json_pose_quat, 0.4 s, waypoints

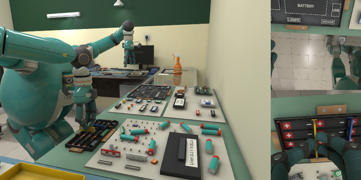R 419 -317 52, -1 3 -100, 1 100 3, 0, tips 0 -8 145, 12 7 146, -12 7 146. L 367 313 203, 0 0 -100, 0 -100 0, 126, tips 0 75 145, 12 -74 147, -12 -74 147. Base. Camera 767 -859 327, -29 93 -24, 96 29 -2
{"right": {"position": [0.419, -0.317, 0.052], "rotation": [0.005, -0.004, -1.000, -0.013], "gripper": 0.000, "thumb": [0.000, -0.008, 0.145], "index": [0.012, 0.007, 0.146], "middle": [-0.012, 0.007, 0.146]}, "left": {"position": [0.367, 0.313, 0.203], "rotation": [0.000, 1.000, 0.000, 0.000], "gripper": 0.126, "thumb": [0.000, 0.075, 0.145], "index": [0.012, -0.074, 0.147], "middle": [-0.012, -0.074, 0.147]}, "base": [0.000, 0.000, 0.000]}

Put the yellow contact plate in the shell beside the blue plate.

{"right": {"position": [0.419, -0.317, 0.033], "rotation": [0.005, -0.004, -1.000, -0.007], "thumb": [0.000, 0.004, 0.139], "index": [0.012, -0.001, 0.142], "middle": [-0.012, -0.001, 0.142]}}
